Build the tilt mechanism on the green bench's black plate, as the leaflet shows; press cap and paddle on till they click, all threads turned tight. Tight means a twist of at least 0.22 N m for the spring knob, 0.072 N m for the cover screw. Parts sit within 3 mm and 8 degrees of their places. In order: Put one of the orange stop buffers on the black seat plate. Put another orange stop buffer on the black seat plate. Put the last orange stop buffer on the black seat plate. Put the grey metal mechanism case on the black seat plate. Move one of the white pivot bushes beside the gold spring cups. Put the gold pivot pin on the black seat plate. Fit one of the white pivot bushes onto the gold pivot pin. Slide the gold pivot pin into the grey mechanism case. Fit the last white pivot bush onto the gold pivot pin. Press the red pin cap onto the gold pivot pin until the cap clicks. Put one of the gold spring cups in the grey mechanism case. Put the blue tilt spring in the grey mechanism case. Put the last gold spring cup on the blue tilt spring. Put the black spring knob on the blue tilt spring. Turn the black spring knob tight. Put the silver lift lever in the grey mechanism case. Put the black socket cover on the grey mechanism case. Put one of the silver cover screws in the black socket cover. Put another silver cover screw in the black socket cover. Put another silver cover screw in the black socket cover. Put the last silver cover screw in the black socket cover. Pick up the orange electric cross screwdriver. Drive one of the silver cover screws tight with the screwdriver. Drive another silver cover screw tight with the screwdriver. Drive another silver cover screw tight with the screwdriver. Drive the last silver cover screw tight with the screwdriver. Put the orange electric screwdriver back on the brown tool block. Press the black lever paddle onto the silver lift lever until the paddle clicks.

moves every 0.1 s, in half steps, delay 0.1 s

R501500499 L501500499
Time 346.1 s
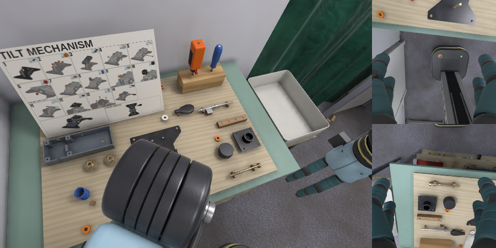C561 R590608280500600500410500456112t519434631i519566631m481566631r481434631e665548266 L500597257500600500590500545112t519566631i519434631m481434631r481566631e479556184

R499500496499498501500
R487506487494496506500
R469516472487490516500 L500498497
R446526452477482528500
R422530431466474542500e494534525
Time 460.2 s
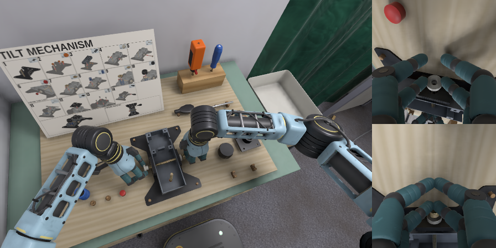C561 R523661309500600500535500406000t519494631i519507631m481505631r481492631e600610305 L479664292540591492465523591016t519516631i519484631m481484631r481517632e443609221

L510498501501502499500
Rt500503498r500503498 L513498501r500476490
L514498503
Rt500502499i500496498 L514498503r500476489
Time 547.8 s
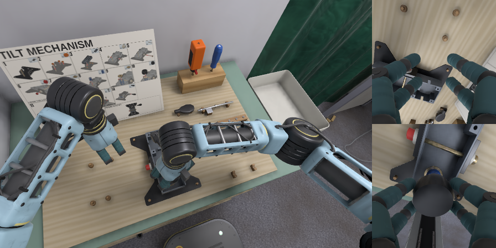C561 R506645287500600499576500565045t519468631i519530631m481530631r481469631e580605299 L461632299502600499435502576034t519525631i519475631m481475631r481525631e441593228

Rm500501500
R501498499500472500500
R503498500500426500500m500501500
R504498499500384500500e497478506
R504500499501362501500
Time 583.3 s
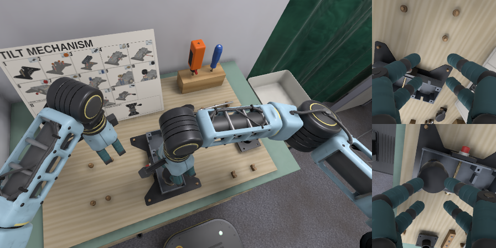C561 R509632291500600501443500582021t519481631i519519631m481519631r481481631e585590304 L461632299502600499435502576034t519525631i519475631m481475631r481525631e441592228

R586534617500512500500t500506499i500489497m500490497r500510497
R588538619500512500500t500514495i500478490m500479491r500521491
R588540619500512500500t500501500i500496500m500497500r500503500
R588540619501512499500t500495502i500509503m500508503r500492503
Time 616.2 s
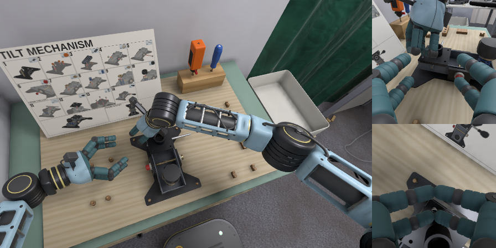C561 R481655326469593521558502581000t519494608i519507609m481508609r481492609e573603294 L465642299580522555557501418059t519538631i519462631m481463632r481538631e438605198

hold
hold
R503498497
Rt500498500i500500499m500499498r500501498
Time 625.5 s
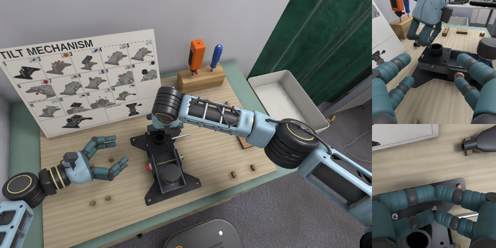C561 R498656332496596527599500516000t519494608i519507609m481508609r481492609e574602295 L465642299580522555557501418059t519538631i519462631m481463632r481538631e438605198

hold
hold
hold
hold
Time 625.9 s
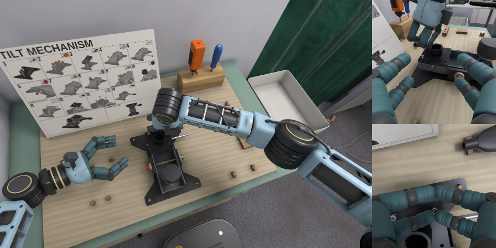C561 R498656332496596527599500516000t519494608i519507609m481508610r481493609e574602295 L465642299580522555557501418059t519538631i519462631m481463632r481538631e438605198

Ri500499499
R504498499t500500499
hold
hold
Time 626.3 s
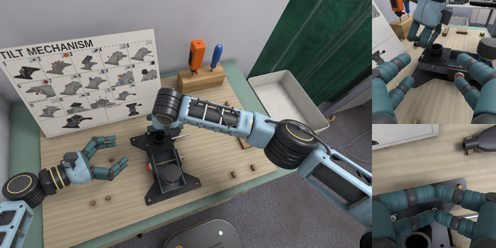C561 R498656332496596527599500516000t519494608i519507609m481508609r481493609e574602295 L465642299580522555557501418059t519538631i519462631m481463632r481538631e438605198

Rt500501500
hold
hold
Ri500498499
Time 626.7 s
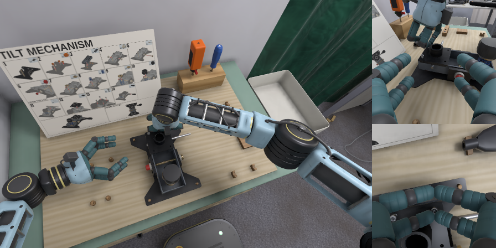C561 R498656332496596527599500516000t519494609i519507608m481508609r481493609e574602295 L465642299580522555557501418059t519538631i519462631m481463632r481538631e438605198

hold
hold
hold
Rt500500499i500499499m500498498r500502498
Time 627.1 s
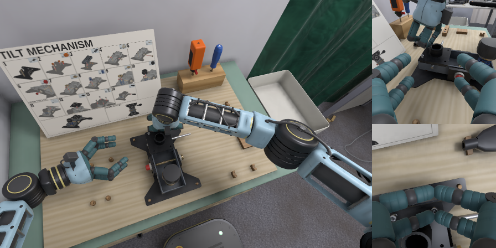C561 R498656332496596527599500516000t519494609i519507608m481508609r481493609e574602295 L465642299580522555557501418059t519538631i519462631m481463632r481538631e438605198

Rt500496500i500503500m500501499r500498499
Rt500493501i500507501m500505500r500494500
Rt500493501i500507501m500506500r500494500
Rr500495500
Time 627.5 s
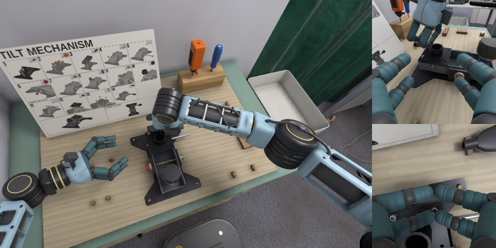C561 R498656332496596527599500516006t519489609i519511609m481510609r481490609e574602295 L465642299580522555557501418059t519538631i519462631m481463632r481538631e438605198

Ri500502500
hold
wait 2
R506476500
R513456501500496500500i500501500m500501500r500499500
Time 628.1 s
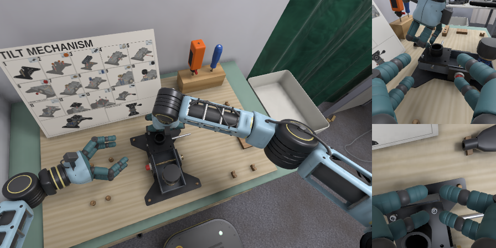C561 R498656332496596527599500516012t519486609i519514609m481514609r481486609e574602295 L465642299580522555557501418059t519538631i519462631m481463632r481538631e438605198

R541460510501488501500
R575484518503478503500
R609508527504470504500e629526558
R627518531504466504500e648526550
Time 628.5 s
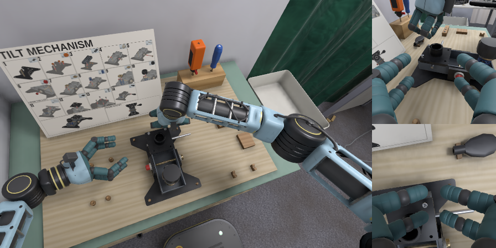C561 R505651335492596527597501524013t519486609i519515609m481515609r481485609e588603303 L465642299580522555557501418059t519538631i519462631m481463632r481538631e438605198

R634524533504462504500e654522536
R634524533506460503500e651518519
R634526533507460504500e650516503
R634524533508462503500e646508490
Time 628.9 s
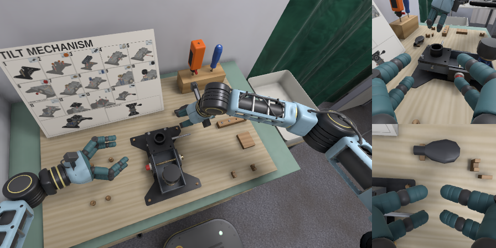C561 R528655341483594528589502546013t519486609i519515609m481515609r481485609e615607308 L465642299580522555557501418059t519538631i519462631m481463632r481538631e438605198

R631524533508464503500e636502480
R622522531508466503500e620496473
R602518526508472503500e596494472
R578514518507478501500
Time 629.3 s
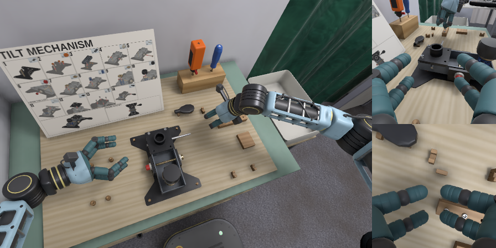C561 R550659347475592529577501564013t519486609i519515609m481515609r481485609e638607304 L465642299580522555557501418059t519538631i519462631m481463632r481538631e438605198

R547508510
hold
R507500501
R503498500500500500500
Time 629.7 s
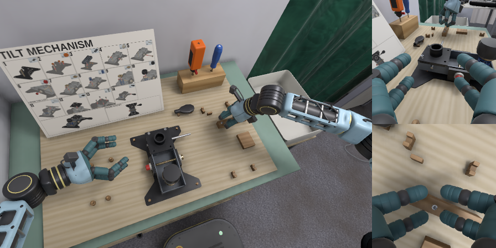C561 R557660349472591529572500570013t519486609i519515609m481515609r481485609e643606302 L465642299580522555557501418059t519538631i519462631m481463632r481538631e438605198

R501498499
R501502499
R499516499
R497530500
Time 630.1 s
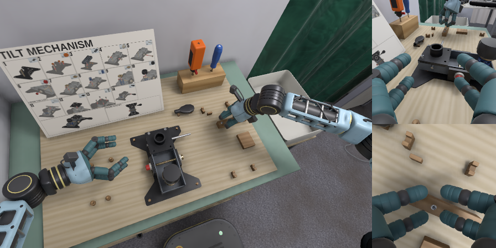C561 R557661349472591529572500570013t519486609i519515609m481515609r481485609e643607302 L465642299580522555557501418059t519538631i519462631m481463632r481538631e438605198

R499528501500500503500
hold
hold
hold
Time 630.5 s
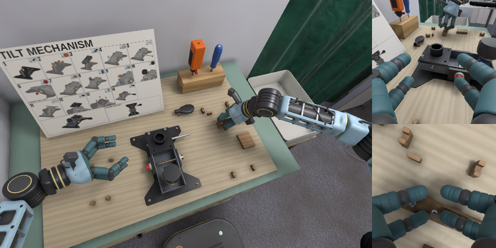C561 R557665349471591529572501570013t519486609i519515609m481515609r481485609e642608302 L465642299580522555557501418059t519538631i519462631m481463632r481538631e438605198

Rt500505500i500495500m500495500r500505500
hold
Rt500505499i500495499r500505500
Rt500505499i500495499m500495500r500505500
Rt500505500i500495500m500495500r500505500
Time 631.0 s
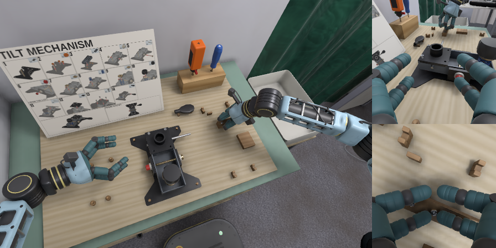C561 R557665349471591529572501570003t519491609i519510609m481510609r481490609e643608302 L465642299580522555557501418059t519538631i519462631m481463632r481538631e438605198

Rt500504500i500495500r500505500
R501498499t500500499i500500499m500500499r500501500
R501494499i500499498m500498498r500501498
R501488499t500500499m500498498
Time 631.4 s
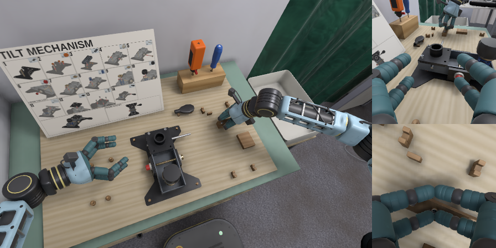C561 R557664349471591529572501570000t519494609i519508609m481508609r481493609e643608302 L465642299580522555557501418059t519538631i519462631m481463632r481538631e438605198

R501480499t500503499i500496498m500496498r500504498
R501478499i500496498m500495498r500505498
R501478499t500502500i500498499m500497499r500503499
R501480499
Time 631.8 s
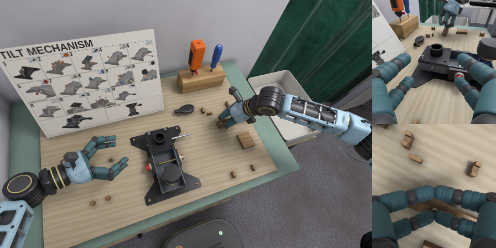C561 R557661349471591529572501570000t519494609i519507608m481508609r481493609e643607302 L465642299580522555557501418059t519538631i519462631m481463632r481538631e438605198

Rt500501499
hold
hold
hold
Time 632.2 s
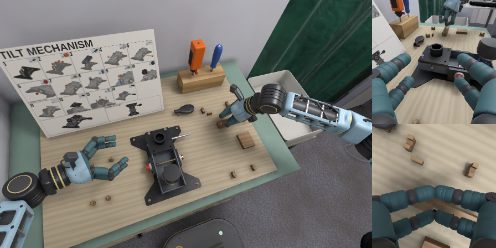C561 R557659349471591529572501570000t519494609i519507609m481508609r481493609e643606302 L465642299580522555557501418059t519538631i519462631m481463632r481538631e438605198

R476492484
R446484469
R414474450503502500500e436502524
R393468440503504500500e418500528
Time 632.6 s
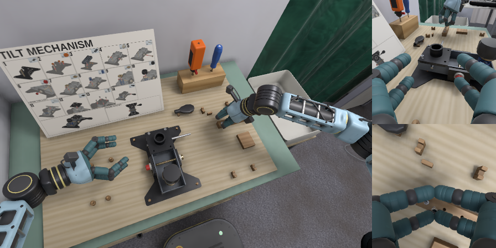C561 R549657345471591529572500570000t519494609i519507609m481508609r481493609e638607304 L465642300580522555557501418059t519538631i519462631m481463632r481538631e438605198

R381464432503506503500e402500527
R377462431e391500521
R377460431503504503500e384498514
R377462431503504503500t500500499i500499499e377492507
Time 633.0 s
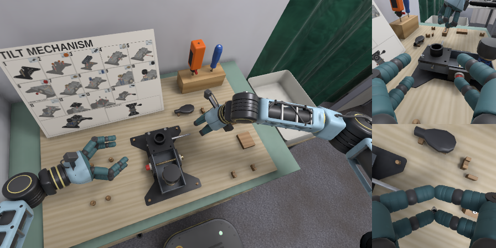C561 R528651333471590532574500567000t519494609i519507609m481508609r481493609e620607308 L465642299580522555557501418059t519538631i519462631m481463632r481538631e438605198

R377462431503504503500
R376462429503504503500
R376462429503504503500
R378468429503504503500t500501500
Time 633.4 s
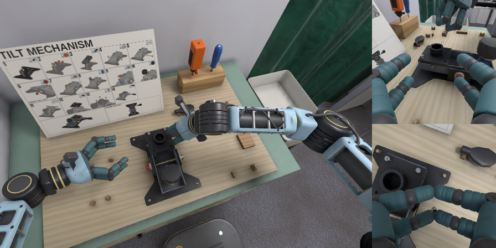C561 R505645321472590534576500565000t519494608i519507608m481508609r481493609e597605306 L465642299580522555557501418059t519538631i519462631m481463632r481538631e438605198

R393490438503504503500e390486460
R411518448503502503500i500498499e411494459
R445546467503502503500
R476556484
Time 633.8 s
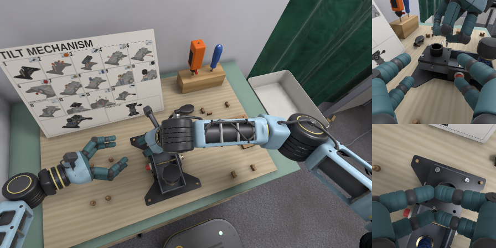C561 R488646312472589536577499564000t519494609i519507608m481508609r481493609e580604299 L465642299580522555557501418059t519538631i519462631m481463632r481538631e438605198

R497544494t500502499
hold
hold
R503500500t500501499
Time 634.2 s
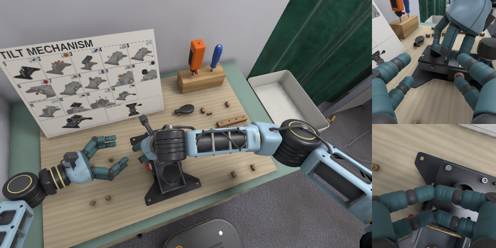C561 R487652311471589536577499563000t519494609i519507608m481508609r481493609e580606298 L465642299580522555557501418059t519538631i519462631m481463632r481538631e438605198

hold
hold
hold
Ri500499499
R503498500
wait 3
R501502501496500496500
R501506501493500490500
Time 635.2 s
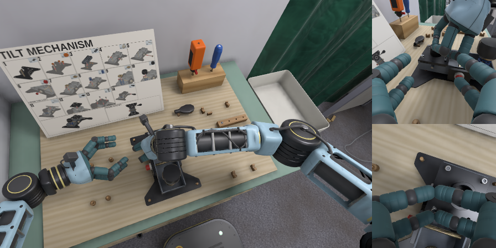C561 R488652312472589535577499563000t519494608i519507608m481508609r481493609e580606298 L465642299580522555557501418059t519538631i519462631m481463632r481538631e438605198

R500510500
R501512499496500496500
R503512497
R504510499
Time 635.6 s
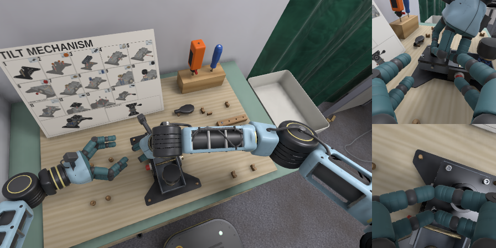C561 R487654312475591533577498564000t519494608i519507608m481508609r481493609e578606297 L465642299580522555557501418059t519538631i519462631m481463632r481538631e438605198

R503506500
hold
R501500499
hold
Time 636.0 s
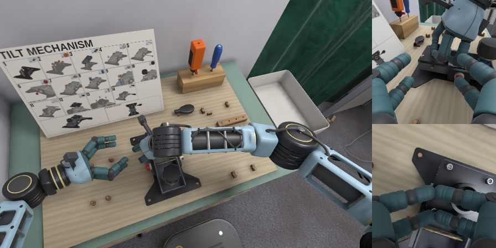C561 R487655312475591532577498563000t519494608i519507608m481508609r481493609e578607297 L465642299580522555557501418059t519538631i519462631m481463632r481538631e438605198

hold
Rt500500499i500499499m500498498r500502498
Rt500496500i500503500m500501499r500499499
Rt500493501i500506501m500505500r500495500
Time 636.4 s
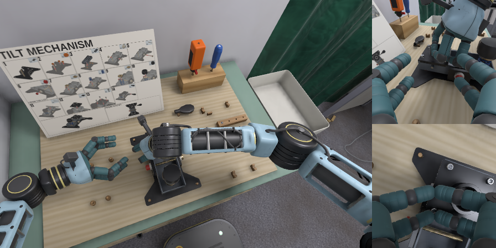C561 R487655312475591532577498564000t519494608i519507608m481508609r481492609e578607297 L465642299580522555557501418059t519538631i519462631m481463632r481538631e438605198

Rt500493501i500507501m500506500r500494500
hold
Ri500502500r500497500
hold
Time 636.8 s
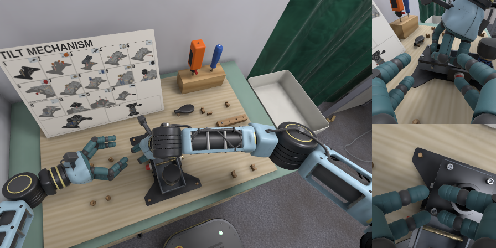C561 R487655312475591532577498563012t519486609i519514609m481513609r481487609e578607297 L465642299580522555557501418059t519538631i519462631m481463632r481538631e438605198

hold
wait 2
R507474501i500501500m500501500r500499500
R518454507
R551462526497502497500e537484528
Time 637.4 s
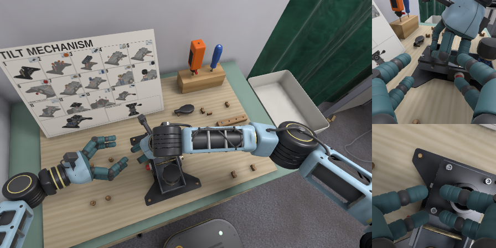C561 R488652312475591533577498563012t519486609i519514609m481514609r481486609e579606298 L465642299580522555557501418059t519538631i519462631m481463632r481538631e438605198

R585490545493504496500e569498538
R613512562490506493500e592508541
R629522569489508494500e605516537
R636526571487508493500e609514530
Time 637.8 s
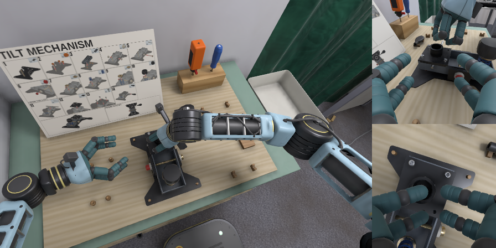C561 R505652322479593529579499561013t519486609i519515609m481515609r481485609e593606305 L465642300580522555557501418059t519538631i519462631m481463632r481538631e438605198

R637528572487508493500e609512521
R637528572489508492500e606508513
R636528574489508492500e599504506
R634526572490508493500e593500500
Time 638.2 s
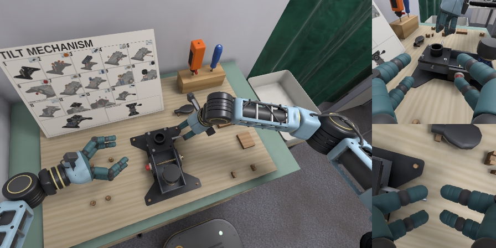C561 R528657335484596523582500557013t519486609i519515609m481515609r481485609e613608308 L465642299580522555557501418059t519538631i519462631m481463632r481538631e438605198

R627524568490508493500
R607522557492506494500
R583516544494506494500
R551510526
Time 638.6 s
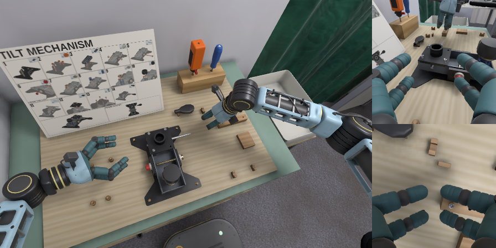C561 R548661346487597518584501554013t519486609i519515609m481515609r481485609e626608307 L465642299580522555557501418059t519538631i519462631m481463632r481538631e438605198

hold
R507500501
hold
hold
hold
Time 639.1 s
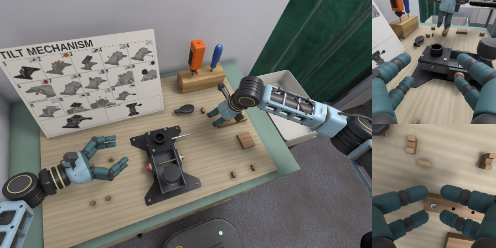C561 R551661347489598518585500553013t519486609i519515609m481515609r481485609e627608306 L465642299580522555557501418059t519538631i519462631m481463632r481538631e438605198

hold
hold
R500498497
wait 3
R503518500497500500500
R501534501
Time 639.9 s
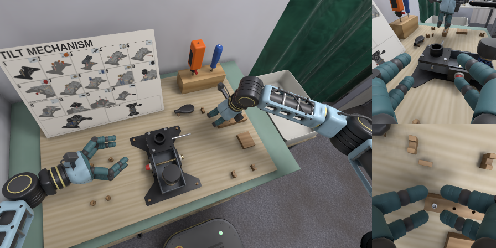C561 R550661347489598518585500553013t519486609i519515609m481515609r481485609e627608306 L465642299580522555557501418059t519538631i519462631m481463632r481538631e438605198

R501532501
hold
hold
hold
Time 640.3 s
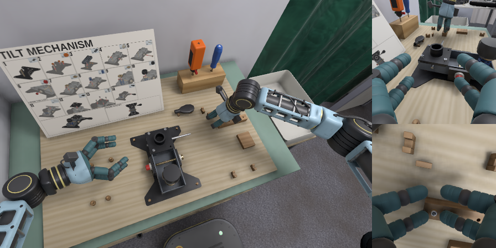C561 R550666347489598517585500553013t519486609i519515609m481515609r481485609e626610306 L465642299580522555557501418059t519538631i519462631m481463632r481538631e438605198

Rt500505500i500495500m500495500r500505500
hold
Rt500505500i500495500m500495500r500505500
Rt500505500i500495500m500495500r500505500
